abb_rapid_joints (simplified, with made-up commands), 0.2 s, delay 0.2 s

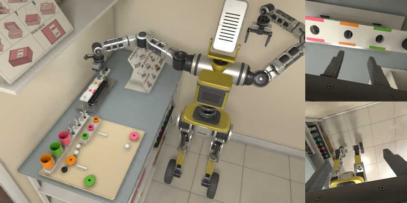R joints 144 40 -112 102 -48 97 -123, 366 -171 415, 0 0 -100, 0 -100 0, 110. L joints 98 64 90 65 -96 -85 -41, -2 736 165, 0 0 -100, 100 -4 0, 50. Torso joints 430. Base. Camera -1166 -34 1250, 68 23 -70, 34 -94 2
T_ROB_R: MoveAbsJ [144.1,40.0,-112.0,101.9,-48.2,97.4,-123.5], v10, fine, tool0;
T_ROB_R: g_MoveTo 110.0;
T_ROB_L: MoveAbsJ [98.0,64.1,90.5,64.9,-96.1,-84.6,-41.3], v10, fine, tool0;
T_ROB_L: g_MoveTo 50.1;
Set_torso [430.0];
Set_base [0.0,0.0,0.0];

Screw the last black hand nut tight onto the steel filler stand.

T_ROB_R: MoveAbsJ [144.1,40.0,-112.0,101.9,-48.1,97.5,-123.4], v10, fine, tool0;
T_ROB_L: MoveAbsJ [98.2,69.4,89.2,68.3,-95.2,-84.7,-5.4], v200, fine, tool0;
